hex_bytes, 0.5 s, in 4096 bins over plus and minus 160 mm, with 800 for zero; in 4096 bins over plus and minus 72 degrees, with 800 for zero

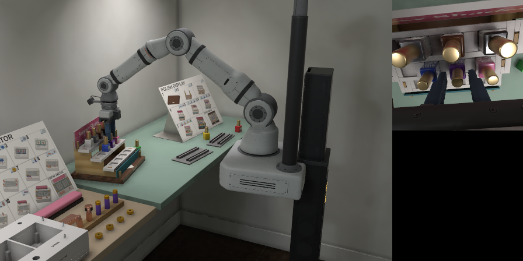R -362 660 1937, 0 100 0, 24 0 97, 34. Camera 807, 0 31 95, 100 -1 0

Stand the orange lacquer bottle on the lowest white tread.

857A685AF7FF80387FB0F
